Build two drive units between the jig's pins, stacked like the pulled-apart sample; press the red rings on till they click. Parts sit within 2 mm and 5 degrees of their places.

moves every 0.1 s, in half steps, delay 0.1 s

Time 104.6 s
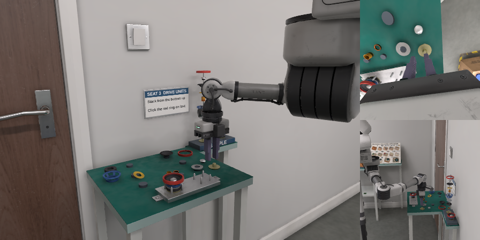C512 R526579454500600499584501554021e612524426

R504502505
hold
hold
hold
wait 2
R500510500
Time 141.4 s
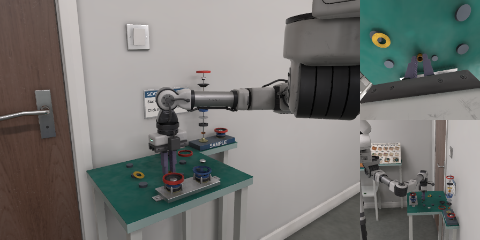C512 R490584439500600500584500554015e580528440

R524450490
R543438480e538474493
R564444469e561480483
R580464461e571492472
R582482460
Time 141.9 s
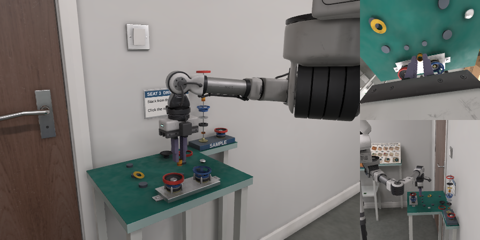C512 R500571434500600500584500554015e588523439

R573496464
R553510474
R531520485
R513526493
R504526497
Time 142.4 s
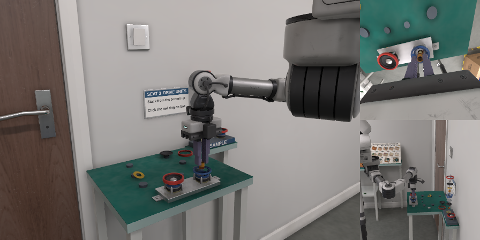C512 R515572427500600500584500554015e604523431

R500518500
hold
hold
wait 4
R498504499
R498506499500500500506
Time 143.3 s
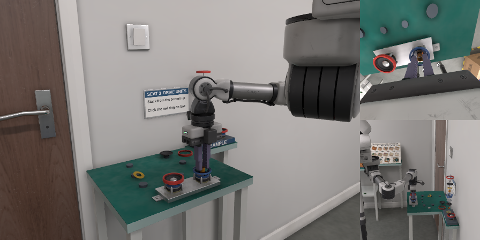C512 R515575427500600500584500554015e604525431

hold
R500502500
hold
hold
hold
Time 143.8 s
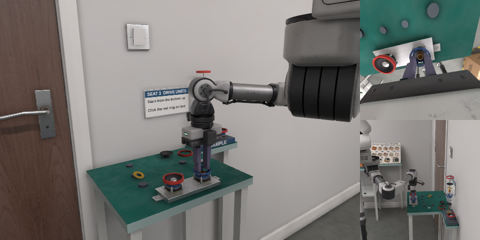C512 R515576426500600500584500554021e604525431

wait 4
R497488501500498500500
R489478503502494501524
R463480510505482507500e476498515
R436490518511470513500e459506521
R412498525514458516500e449504527
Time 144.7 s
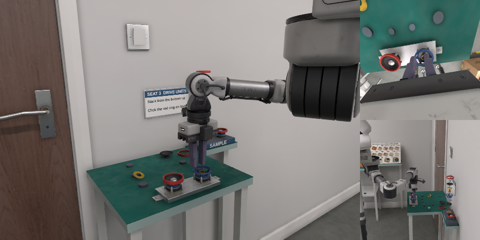C512 R509573428496600502579501561021e602524432

R397502531517450518500e442506528
R392508533519448519500e439512524
R390518532518448521500
R393526531518450521500
R401528529516452520500
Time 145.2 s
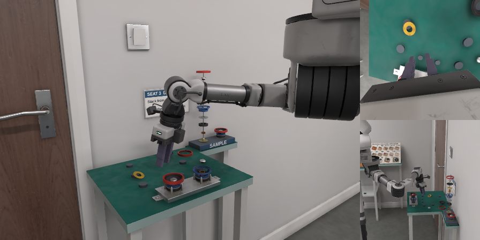C512 R482575436477597511545500590034e586526439

R423524520514462516500
R451516515510476512500
R476508507506488506500
hold
hold
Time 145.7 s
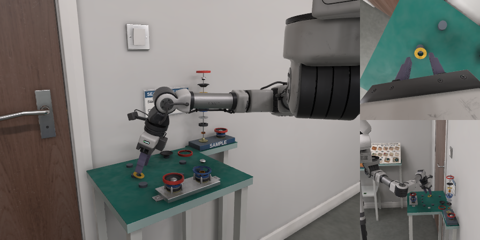C512 R468580440464593513522495597045e578529441

hold
hold
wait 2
R498510504e492510498
R494522506499500497500e489514499
R493528505
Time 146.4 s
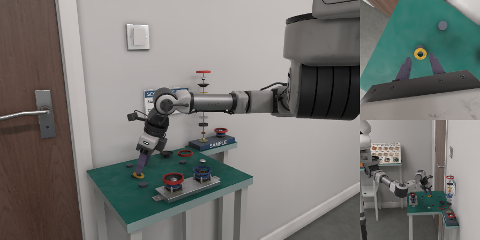C512 R468581440465593513522495597045e578530440

R491526504501500498500
R494518503
R496510503
R497506501
hold
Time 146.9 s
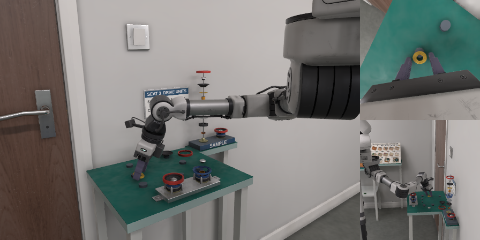C512 R466586441466593513522494597045e576532440

R500500500
R502500501500500500488
hold
R500500500
hold
hold
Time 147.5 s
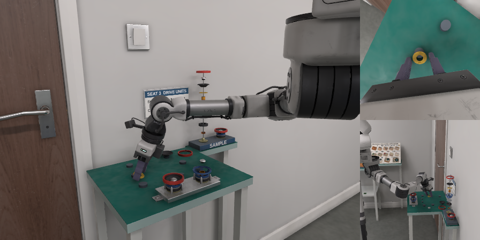C512 R466586441466593513522494597045e576533440

hold
hold
hold
R503486499500502500500
R508470498498504499500
R526448494496512495500
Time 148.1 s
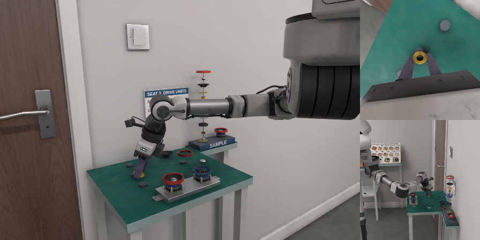C512 R466584441466593513523494597035e576532440

R546434486493522492500e521468502
R570438479490532488500e533472497
R588456472485540485500
R596480472483544484500
R597498470484544483500
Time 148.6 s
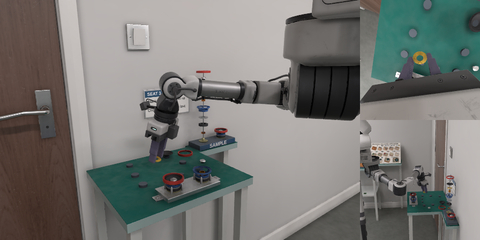C512 R483570436478597512547499589035e583525440

R597510470484544483500
R597514470483544484500e555508473
R595518471483544484500e557514469
R585518473485540485500e554510470
R563514479489528487500e539504478
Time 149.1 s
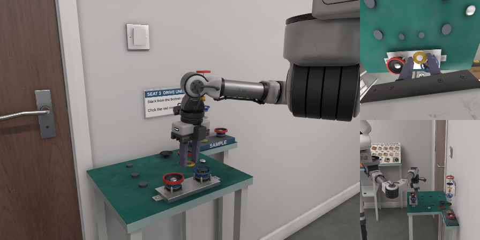C512 R507573429495600504577501564035e598525434

R542508486493518492500
R519504494
hold
R500500500
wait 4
R499504502
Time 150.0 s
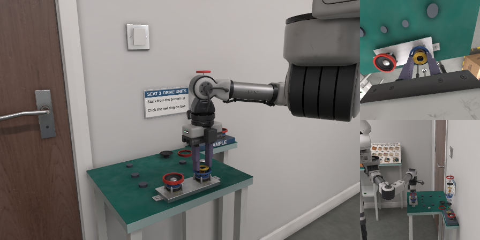C512 R515575426500600500584500555035e604526430

R498508504
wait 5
R500500500500500500506
hold
hold
hold
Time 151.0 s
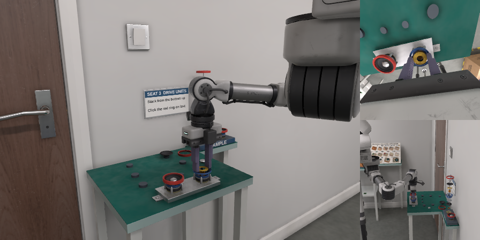C512 R515576427500600500584500555035e604526430

hold
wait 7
R499490502
R496480507500500500519
R487480525
R477490547
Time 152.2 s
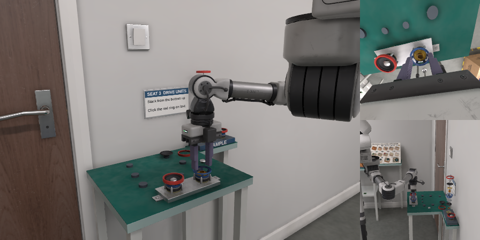C512 R514574427500600500584500555041e604525431

R465496570
R458500584e456498524
R456502590
R456504592
R455506594
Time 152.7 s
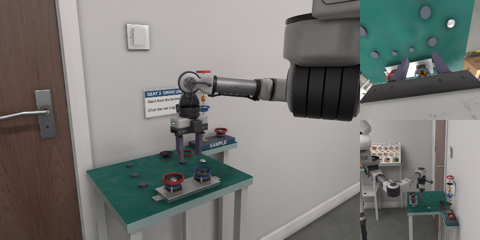C512 R505572445500600499584500555060e594523436

R453512593
R455518594
R455522594e436504518
R456522590503502499500e432504516
R459522580e434506513
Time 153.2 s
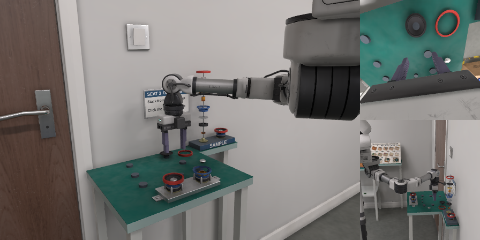C512 R493576469500600499584501555060e579522442

R470516561
R481510540
R491504520
hold
hold
